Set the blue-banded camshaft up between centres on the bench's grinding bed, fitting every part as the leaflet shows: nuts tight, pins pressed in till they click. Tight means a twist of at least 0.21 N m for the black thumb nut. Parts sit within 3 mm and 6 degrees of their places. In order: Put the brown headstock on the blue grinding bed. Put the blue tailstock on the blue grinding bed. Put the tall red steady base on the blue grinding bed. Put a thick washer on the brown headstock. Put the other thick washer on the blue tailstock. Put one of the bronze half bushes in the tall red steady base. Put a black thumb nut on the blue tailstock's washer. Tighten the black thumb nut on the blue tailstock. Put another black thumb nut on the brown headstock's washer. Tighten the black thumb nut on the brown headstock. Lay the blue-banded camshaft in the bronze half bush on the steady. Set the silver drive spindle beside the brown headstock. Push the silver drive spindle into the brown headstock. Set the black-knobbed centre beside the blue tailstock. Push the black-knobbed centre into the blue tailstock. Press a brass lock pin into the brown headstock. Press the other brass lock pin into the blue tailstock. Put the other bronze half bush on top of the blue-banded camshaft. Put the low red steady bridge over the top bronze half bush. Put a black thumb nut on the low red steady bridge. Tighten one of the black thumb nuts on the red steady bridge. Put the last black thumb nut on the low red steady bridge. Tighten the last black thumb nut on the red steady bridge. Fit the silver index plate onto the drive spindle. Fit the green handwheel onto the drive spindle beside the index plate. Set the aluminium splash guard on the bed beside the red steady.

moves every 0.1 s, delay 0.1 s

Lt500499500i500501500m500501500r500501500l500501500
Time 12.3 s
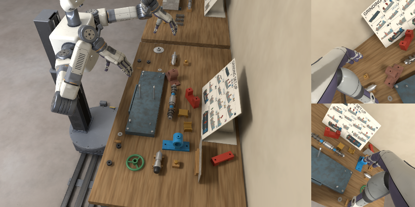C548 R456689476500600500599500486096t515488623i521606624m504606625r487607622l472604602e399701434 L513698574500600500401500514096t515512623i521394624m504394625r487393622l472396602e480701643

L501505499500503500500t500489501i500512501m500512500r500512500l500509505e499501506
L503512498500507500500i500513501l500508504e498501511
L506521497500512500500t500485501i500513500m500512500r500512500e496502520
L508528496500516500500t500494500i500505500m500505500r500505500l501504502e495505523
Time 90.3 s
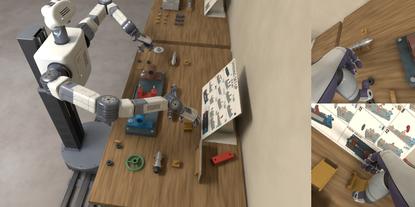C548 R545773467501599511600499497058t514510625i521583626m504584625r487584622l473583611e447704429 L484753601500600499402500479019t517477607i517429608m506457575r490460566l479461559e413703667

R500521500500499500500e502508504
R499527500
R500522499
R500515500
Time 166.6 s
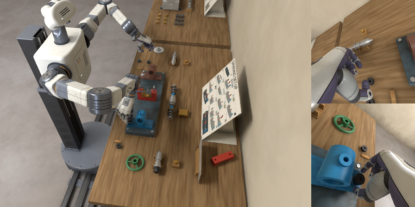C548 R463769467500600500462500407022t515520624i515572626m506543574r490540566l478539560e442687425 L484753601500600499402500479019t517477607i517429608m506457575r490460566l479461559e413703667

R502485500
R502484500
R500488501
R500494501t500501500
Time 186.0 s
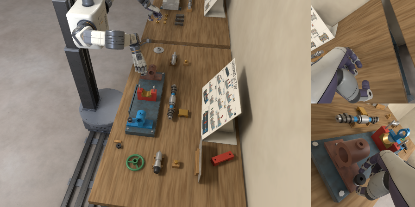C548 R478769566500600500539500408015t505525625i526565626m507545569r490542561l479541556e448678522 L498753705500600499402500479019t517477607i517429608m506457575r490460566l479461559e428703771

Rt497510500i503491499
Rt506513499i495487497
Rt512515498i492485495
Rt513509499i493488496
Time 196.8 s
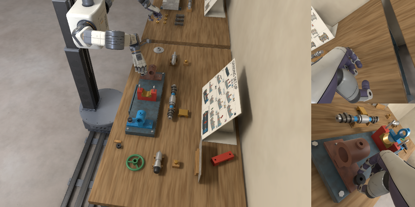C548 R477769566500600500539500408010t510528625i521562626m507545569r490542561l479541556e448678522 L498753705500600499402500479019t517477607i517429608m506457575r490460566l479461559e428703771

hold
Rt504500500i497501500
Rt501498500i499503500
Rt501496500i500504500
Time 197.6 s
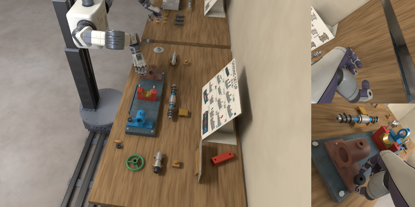C548 R478769566500600500539500408016t507524625i524566626m507545569r490542561l479541556e448678522 L498753705500600499402500479019t517477607i517429608m506457575r490460566l479461559e428703771

Rt494509499i507492499
Rt503512499i498489498
Rt511515498i493486496
Rt512514498i492485495
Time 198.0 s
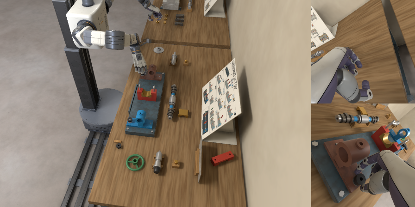C548 R477769566500600500539500408003t501533625i530558626m507545569r490542561l479541556e448678522 L498753705500600499402500479019t517477607i517429608m506457575r490460566l479461559e428703771

Rt513509499i493488496
Rt513509498
Rt513510498i492488495
Rt514511497
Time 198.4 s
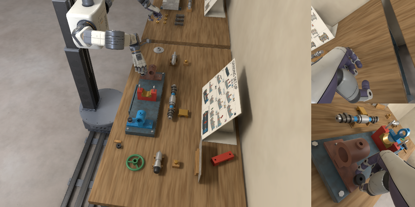C548 R477769566500600500539500408006t504531625i527559626m507545569r490542561l479541556e448678522 L498753705500600499402500479019t517477607i517429608m506457575r490460566l479461559e428703771

Rt514513496i493487494
Rt514514496i494486494
Ri495485494
Rt511516495i496484494
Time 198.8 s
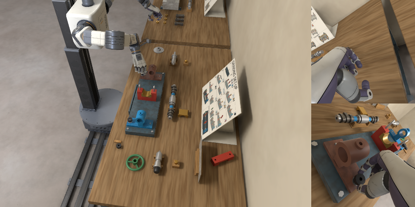C548 R477769566500600500539500408011t511528625i519563626m507545569r490542561l479541556e448678522 L498753705500600499402500479019t517477607i517429608m506457575r490460566l479461559e428703771

Ri499484495
Rt503498500i498502500
Rt501496500i500505500
Rt499496500i502504500
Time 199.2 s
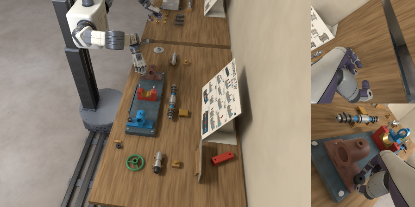C548 R477769566500600500539500408015t515525625i515565626m507545569r490542561l479541556e448678522 L498753705500600499402500479019t517477607i517429608m506457575r490460566l479461559e428703771

Rt494498500i507501500
Rt488503500i512497500
Rt485507500i514494500
Rt489508499i509493499
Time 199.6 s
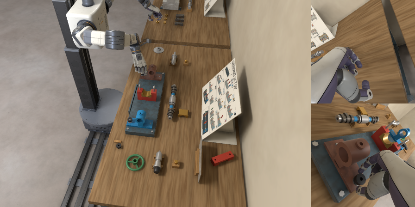C548 R477769566500600500539500408014t504526625i527564626m507545569r490542561l479541556e448678523 L498753705500600499402500479019t517477607i517429608m506457575r490460566l479461559e428703771

Rt499510499i502491498
Rt508513499i494487497
Rt512515498i492485495
Rt513509499i493488496
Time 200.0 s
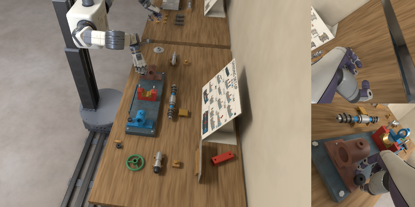C548 R478769566500600500539500408003t502533625i529558626m507545569r490542561l479541556e448678522 L498753705500600499402500479019t517477607i517429608m506457575r490460566l479461559e428703771

hold
Rt513509498i493488495
Rt513511497i493488495
Ri493488495
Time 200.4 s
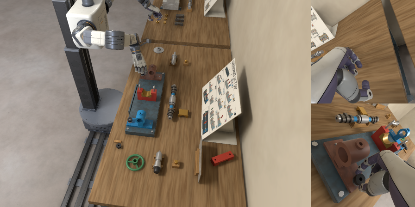C548 R477769566500600500539500408007t506530625i526560626m507545569r490542561l479541556e448678522 L498753705500600499402500479019t517477607i517429608m506457575r490460566l479461559e428703771

Rt512514496i493487494
Rt512515495
Ri496485494
Rt509517495i498485495
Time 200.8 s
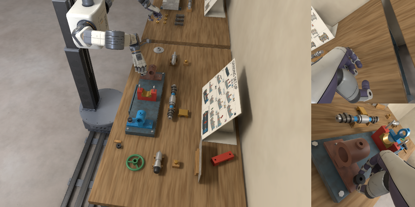C548 R477769566500600500539500408011t513528625i518562626m507545569r490542561l479541556e448678522 L498753705500600499402500479019t517477607i517429608m506457575r490460566l479461559e428703771

Rt502499500i497501500
Rt501496500i499504500
Ri500505500
Rt496497500i504503500
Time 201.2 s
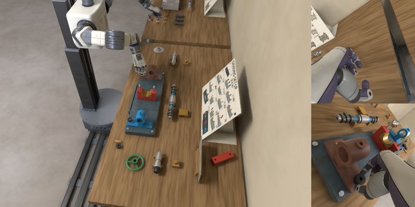C548 R477769566500600500539500408016t516524625i515566626m507545569r490542561l479541556e448678522 L498753705500600499402500479019t517477607i517429608m506457575r490460566l479461559e428703771

Rt489501500i510499500
Rt485505500i514495500
Rt486507500i512493500
Rt495509499i505492499
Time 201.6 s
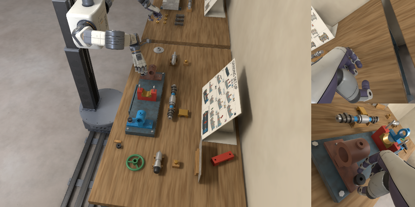C548 R477769566500600500539500408012t501527625i530563626m507545569r490542561l479541556e448678522 L498753705500600499402500479019t517477607i517429608m506457575r490460566l479461559e428703771

Rt505512499i497488498
Rt512515498i492485496
Rt514509499
hold
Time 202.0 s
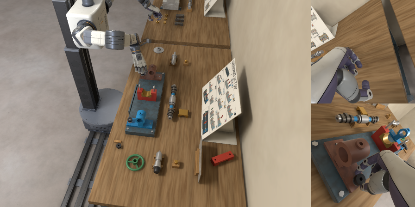C548 R477769566500600500539500408003t503534625i529558626m507545569r490542561l479541556e448678522 L498753705500600499402500479019t517477607i517429608m506457575r490460566l479461559e428703771

R500501500i494489495
Rt512510498i493488495
Rt513511497i493488494
Rt514512496i493487494
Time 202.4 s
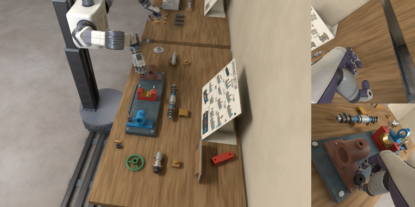C548 R478769566500600500539500408007t506530625i525560626m507545569r490542561l479541556e448678522 L498753705500600499402500479019t517477607i517429608m506457575r490460566l479461559e428703771

Rt513514495i493487494
Rt512515495
Rt511517495i497485495
Rt504500500i498500500
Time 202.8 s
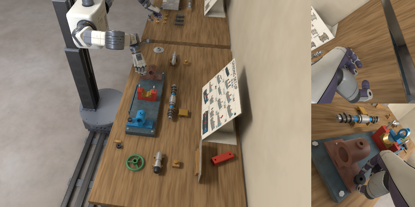C548 R477769566500600500539500408012t514527625i516563626m507545569r490542561l479541556e448678522 L498753705500600499402500479019t517477607i517429608m506457575r490460566l479461559e428703771

Rt502498500i499503500
Rt501496500i500504500
Rt498497500i502503500
Rt492499500i507501500
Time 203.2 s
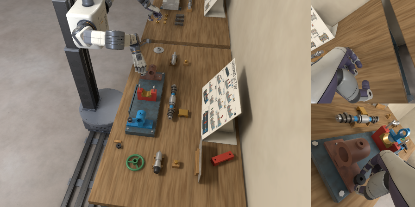C548 R478769566500600500539500408017t515523625i516567626m507545569r490542561l479541556e448678523 L498753705500600499402500479019t517477607i517429608m506457575r490460566l479461559e428703771

Rt486504500i512497500
Rt486507500i514494500
Rt492509499i509492499
Rt501511499i500490498
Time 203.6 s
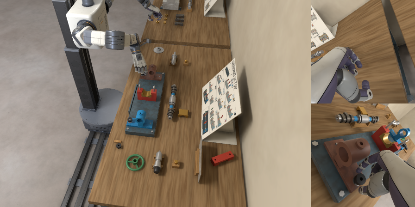C548 R477769566500600500539500408009t500529625i531561626m507545569r490542561l479541556e448678523 L498753705500600499402500479019t517477607i517429608m506457575r490460566l479461559e428703771

Rt509514498i493486496
Rt511514498i491485495
Rt513509499i493488496
hold
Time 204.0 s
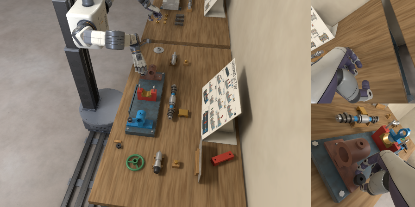C548 R478769566500600500539500408004t502533625i528558626m507545569r490542561l479541556e448678523 L498753705500600499402500479019t517477607i517429608m506457575r490460566l479461559e428703771

Rt513510498i494488495
Rt513511497i493488495
Rt514512496
Rt514514496i494487494
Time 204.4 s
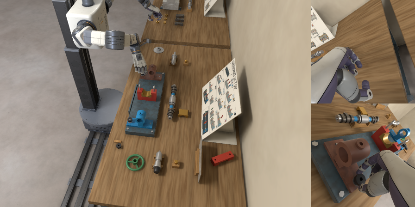C548 R478769566500600500539500408009t507529625i523561626m507545569r490542561l479541556e448678522 L498753705500600499402500479019t517477607i517429608m506457575r490460566l479461559e428703771

Ri495486494
Rt511517495
Rt510517495i498484495
Rt503499499i498501500
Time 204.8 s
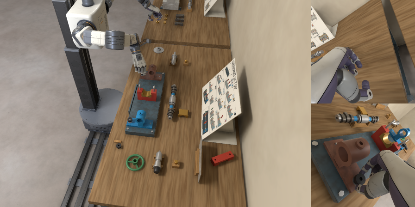C548 R477769566500600500539500408012t514527625i516563626m507545569r490542561l479541556e448678522 L498753705500600499402500479019t517477607i517429608m506457575r490460566l479461559e428703771

Rt502496500i499504500
Rt500496500i501504500
Rt495499500i506502500
Rt488502500i511498500
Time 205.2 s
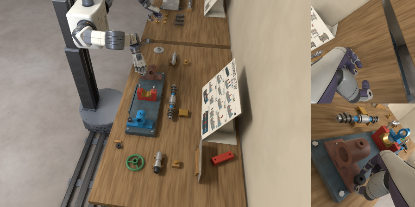C548 R478769566500600500539500408018t515523625i517567626m507545569r490542561l479541556e448678523 L498753705500600499402500479019t517477607i517429608m506457575r490460566l479461559e428703771

Rt485506500i514494500
Rt488508500i510493500
Rt497510500i503491499
Rt506513499i495488497
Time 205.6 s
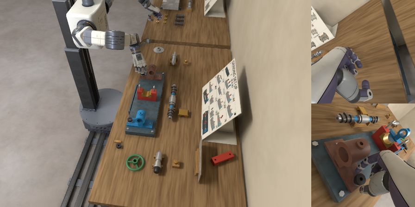C548 R478769566500600500539500408007t499530625i531560626m507545569r490542561l479541556e448678523 L498753705500600499402500479019t517477607i517429608m506457575r490460566l479461559e428703771

Rt512515498i492485495
Rt514510499i493487496
Ri493488496
Rt513509498i493487495
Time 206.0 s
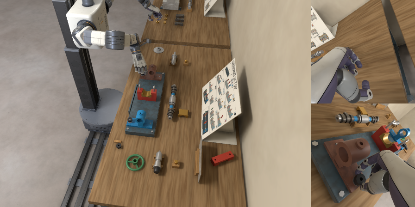C548 R477769566500600500539500408005t504532625i528559626m507545569r490542561l479541556e448678522 L498753705500600499402500479019t517477607i517429608m506457575r490460566l479461559e428703771

Rt512511497i493487494
Rt512512496i493486494
Rt512514496
Rt512515495i495486494
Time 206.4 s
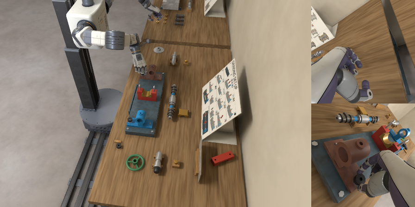C548 R477769566500600500539500408010t509528625i522562626m507545569r490542561l479541556e448678522 L498753705500600499402500479019t517477607i517429608m506457575r490460566l479461559e428703771

Ri496485494
Rt509517495
Rt502500500i497500500
Rt501497499i500504500
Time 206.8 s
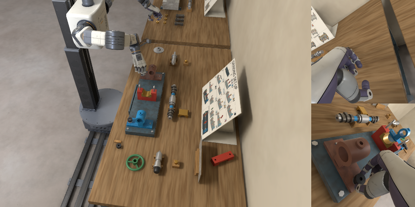C548 R477769566500600500539500408012t516527625i515563626m507545569r490542561l479541556e448678522 L498753705500600499402500479019t517477607i517429608m506457575r490460566l479461559e428703771

Rt500496499i500505500
Rt497497500i503503500
Rt491500500i509500500
Rt486504500i514495500
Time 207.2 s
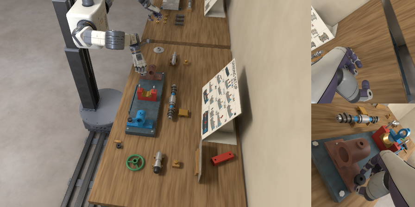C548 R478769566500600500539500408018t512523625i519567626m507545569r490542561l479541556e448678523 L498753705500600499402500479019t517477607i517429608m506457575r490460566l479461559e428703771

Rt486507500i513493500
Rt493508500i506492499
Rt503512500i498489498
Rt511515498i493486496
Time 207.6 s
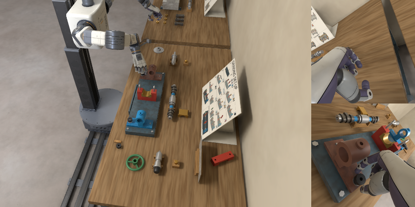C548 R478769566500600500539500408004t501532625i530558625m507545569r490542561l479541556e448678523 L498753705500600499402500479019t517477607i517429608m506457575r490460566l479461559e428703771

Rt511514498i492485496
Rt512509499i493489496
Rt513509498
Ri493489495
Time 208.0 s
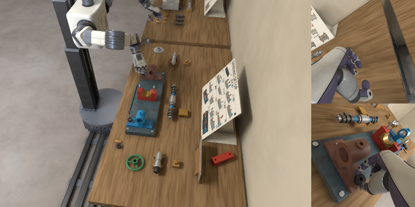C548 R478769566500600500539500408005t504532625i527558626m507545569r490542561l479541556e448678523 L498753705500600499402500479019t517477607i517429608m506457575r490460566l479461559e428703771

Rt513511497
Rt513513496i494487494
Rt512514495i494487494
Rt512515495i495486494
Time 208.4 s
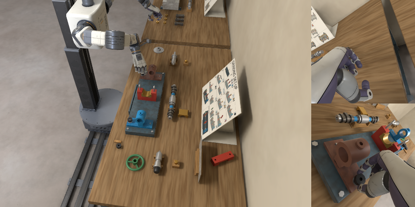C548 R477769566500600500539500408010t510528625i521562626m507545569r490542561l479541556e448678522 L498753705500600499402500479019t517477607i517429608m506457575r490460566l479461559e428703771

hold
Rt508517495i499485495
Rt502498500i498503500
Rt501496500i499505500
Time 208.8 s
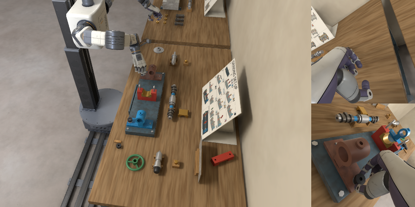C548 R477769566500600500539500408013t516526625i515563626m507545569r490542561l479541556e448678522 L498753705500600499402500479019t517477607i517429608m506457575r490460566l479461559e428703771

Rt498496500i501505500
R500500500t493499500i507502500
Rt487503500i512498500
Rt485507500i514494500
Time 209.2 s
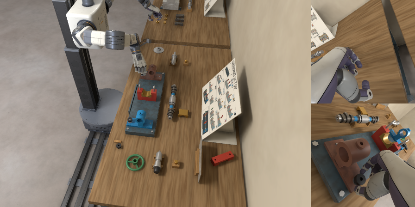C548 R477769566500600500539500408017t509524625i522567626m507545569r490542561l479541556e448678523 L498753705500600499402500479019t517477607i517429608m506457575r490460566l479461559e428703771

Rt490508500i509492500
Rt499510499i501490499
Rt508513499i494487497
Rt512515498i492485495
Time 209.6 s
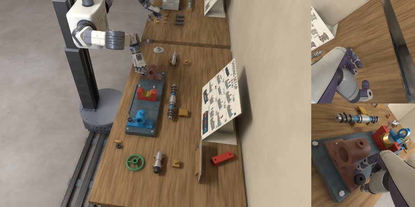C548 R477769566500600500539500408003t501533625i530558626m507545569r490542561l479541556e448678522 L498753705500600499402500479019t517477607i517429608m506457575r490460566l479461559e428703771

Rt513509499i493488496
hold
Rt513509498i494488495
Rt513511497i494488494
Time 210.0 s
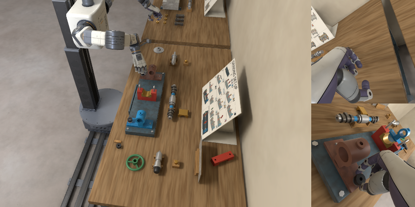C548 R477769566500600500539500408005t504532625i527559626m507545569r490542561l479541556e448678522 L498753705500600499402500479019t517477607i517429608m506457575r490460566l479461559e428703771

Rt513512496i493487494
Rt513513496i493487494
Rt513514496i494486495
Rt512516495
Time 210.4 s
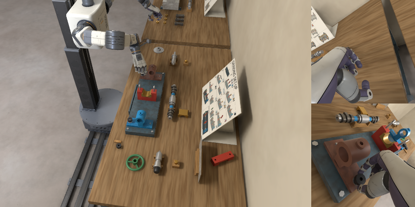C548 R477769566500600500539500408011t510527625i519562626m507545569r490542561l479541556e448678522 L498753705500600499402500479019t517477607i517429608m506457575r490460566l479461559e428703771

hold
Rt503500500i498501500
Rt502497500i499504500
Rt501496500i499504500
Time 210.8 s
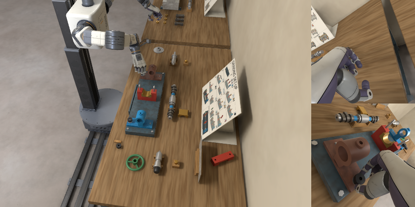C548 R477769566500600500539500408015t515525625i516565626m507545569r490542561l479541556e448678522 L498753705500600499402500479019t517477607i517429608m506457575r490460566l479461559e428703771

Rt497498499i504502499
Rt490501500i510499500
Rt485505500i514495500
Rt486507500i512493500
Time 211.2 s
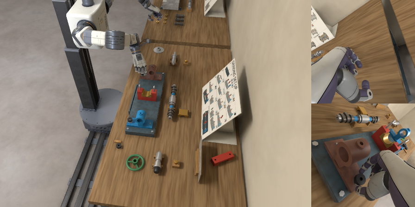C548 R477769566500600500539500408016t506525625i525565626m507545569r490542561l479541556e448678523 L498753705500600499402500479019t517477607i517429608m506457575r490460566l479461559e428703771

Rt495509499i505492499
Rt505512499i497489497
Rt511515498i492485495
Rt513510499i492487496
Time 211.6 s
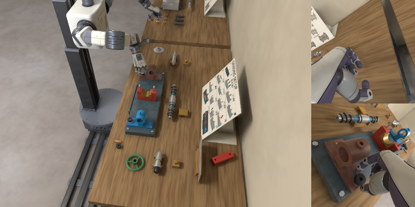C548 R477769566500600500539500408004t501533625i530558625m507545569r490542561l479541556e448678522 L498753705500600499402500479019t517477607i517429608m506457575r490460566l479461559e428703771

Rt513509499
Rt513510499
Rt513511498i493487495
Rt513512497i492487494
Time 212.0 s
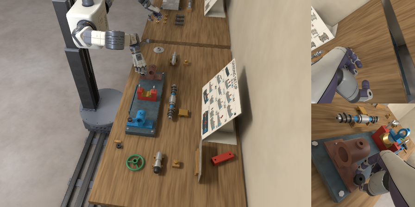C548 R477769566500600500539500408006t504531625i527560626m507545569r490542561l479541556e448678522 L498753705500600499402500479019t517477607i517429608m506457575r490460566l479461559e428703771

Rt514513496
Rt514514496i494486494
Rt513515495i496485494
Rt511516495i497484495
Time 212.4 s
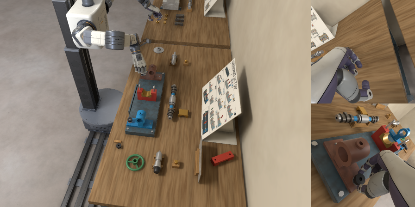C548 R477769566500600500539500408011t512528625i518563626m507545569r490542561l479541556e448678522 L498753705500600499402500479019t517477607i517429608m506457575r490460566l479461559e428703771

Rt504500500i497500500
Rt501498500i499502500
Rt500496500i500504500
Rt498497499i503503499
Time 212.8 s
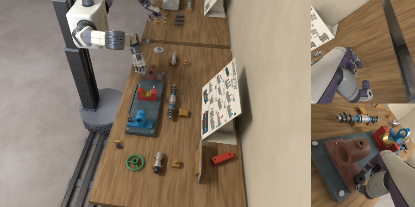C548 R477769566500600500539500408015t516525625i515566626m507545569r490542561l479541556e448678523 L498753705500600499402500479019t517477607i517429608m506457575r490460566l479461559e428703771

Rt492499499i508501499
Rt486503500i512497500
Rt485507500i513493500
Rt492508500i508492500
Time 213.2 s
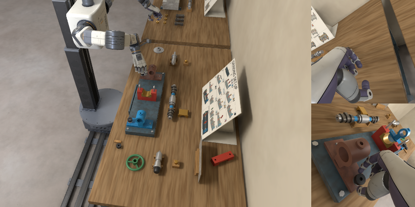C548 R477769566500600500539500408014t503526625i528564626m507545569r490542561l479541556e448678523 L498753705500600499402500479019t517477607i517429608m506457575r490460566l479461559e428703771

Rt501511500i500490499
Rt509514499i493486497
Rt512515498i492485495
Rt513509499i493488496
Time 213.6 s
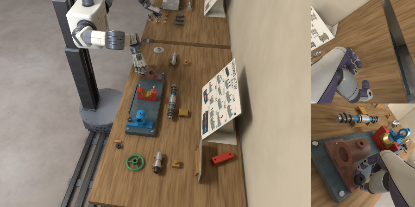C548 R478769566500600500539500408002t502534625i529558626m507545569r490542561l479541556e448678523 L498753705500600499402500479019t517477607i517429608m506457575r490460566l479461559e428703771

hold
Rt513509498i493488495
Rt512511497i493488494
Rt512512496i493487494
